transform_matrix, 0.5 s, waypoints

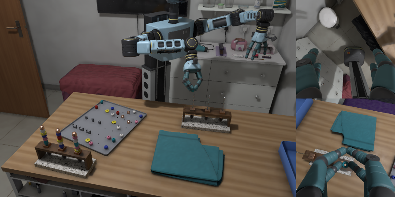R 537 -309 1079, 53 -37 -76, -58 -82 0, 0, tips 19 -5 131, 19 8 131, -19 14 131, -19 -15 131. L 562 185 1139, 0 0 -100, 0 -100 0, 112, tips 19 66 131, 19 -66 131, -19 -66 131, -19 66 131. Base. Camera 1226 -1138 1657, -67 53 -52, 62 78 0
right matrix: 0.626 -0.576 0.525 0.537 -0.439 -0.817 -0.373 -0.309 0.644 0.003 -0.765 1.079; gripper: 0.000; thumb: 0.019 -0.005 0.131; index: 0.019 0.008 0.131; middle: -0.019 0.014 0.131; ring: -0.019 -0.015 0.131
left matrix: 1.000 0.001 -0.001 0.562 0.001 -1.000 0.002 0.185 -0.001 -0.002 -1.000 1.139; gripper: 0.112; thumb: 0.019 0.066 0.131; index: 0.019 -0.066 0.131; middle: -0.019 -0.066 0.131; ring: -0.019 0.066 0.131
base: 0.000 0.000 0.000

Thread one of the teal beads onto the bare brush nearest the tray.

right matrix: 0.634 -0.544 0.549 0.545 -0.412 -0.839 -0.356 -0.301 0.655 0.000 -0.756 1.076; thumb: 0.019 -0.002 0.130; index: 0.019 0.005 0.128; middle: -0.019 0.008 0.129; ring: -0.019 -0.010 0.129
left matrix: 1.000 0.001 -0.001 0.562 0.001 -1.000 0.001 0.185 -0.001 -0.001 -1.000 1.139
